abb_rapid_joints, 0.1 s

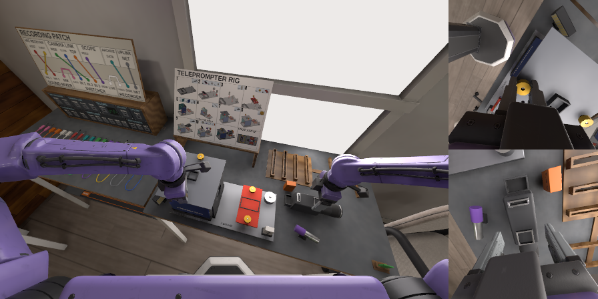R joints 149 51 -4 125 -66 -46 -25, 376 -356 913, 0 1 -100, 97 -25 -1, 76. L joints 113 50 66 136 -58 -90 -154, 343 135 1014, 0 0 -100, 99 14 0, 24. Torso joints 820. Base. Head 0 52. Camera 126 0 1530, 62 0 -78, 0 -100 0
T_ROB_R: MoveAbsJ [149.0,50.7,-4.2,124.6,-65.8,-46.1,-24.8], vmax, fine, tool0;
T_ROB_R: g_MoveTo 76.1;
T_ROB_L: MoveAbsJ [112.9,50.2,65.8,135.5,-57.9,-89.8,-153.8], vmax, fine, tool0;
T_ROB_L: g_MoveTo 24.2;
Set_torso [820.0];
Set_base [0.0,0.0,0.0];
Set_head [0.0,51.5];

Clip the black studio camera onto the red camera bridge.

T_ROB_L: MoveAbsJ [113.0,50.2,65.8,135.7,-57.7,-89.9,-153.7], vmax, fine, tool0;
T_ROB_L: g_MoveTo 37.2;
